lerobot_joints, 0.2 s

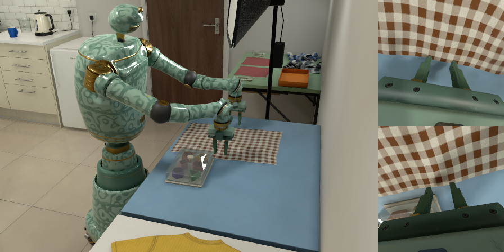R joints 79 16 -85 65 104 -99 -7, 570 -103 819, -1 -1 -100, 100 -5 -1, 38. L joints 59 21 -42 68 86 -122 -24, 585 226 818, 1 0 -100, -100 6 -1, 41. Torso joints 300. Base. Camera 830 -1545 1638, -25 87 -43, 96 26 -2
{"right_j1.pos": 79.0, "right_j2.pos": 15.6, "right_j3.pos": -84.6, "right_j4.pos": 64.5, "right_j5.pos": 103.6, "right_j6.pos": -99.3, "right_j7.pos": -7.5, "right_grip.pos": 35, "left_j1.pos": 58.6, "left_j2.pos": 21.4, "left_j3.pos": -42.5, "left_j4.pos": 68.2, "left_j5.pos": 85.7, "left_j6.pos": -121.8, "left_j7.pos": -24.4, "left_grip.pos": 37, "t1.pos": 299.5, "forward.pos": 0.0, "left.pos": 0.0, "turn_left.pos": 0.0}

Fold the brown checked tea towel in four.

{"right_j1.pos": 78.9, "right_j2.pos": 15.6, "right_j3.pos": -84.6, "right_j4.pos": 64.4, "right_j5.pos": 103.2, "right_j6.pos": -99.1, "right_j7.pos": -7.6, "right_grip.pos": 35, "left_j1.pos": 58.8, "left_j2.pos": 21.4, "left_j3.pos": -42.5, "left_j4.pos": 67.9, "left_j5.pos": 85.7, "left_j6.pos": -121.8, "left_j7.pos": -24.5, "left_grip.pos": 37, "t1.pos": 299.6, "forward.pos": -0.1, "left.pos": 0.2, "turn_left.pos": 0.0}
